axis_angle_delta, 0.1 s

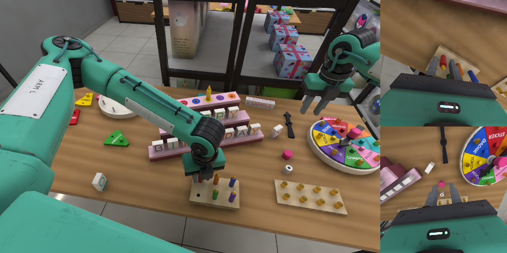R 670 -210 981, 0 -1 -100, 16 -99 1, 30. L 401 75 851, 1 2 -100, 50 -87 -1, 30. Base. Camera 131 24 1390, 64 21 -74, 31 -95 0

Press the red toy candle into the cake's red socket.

right position: 0.0 0.0 0.0
left position: 0.0 0.1 0.0
base: 0.0 0.0 0.0
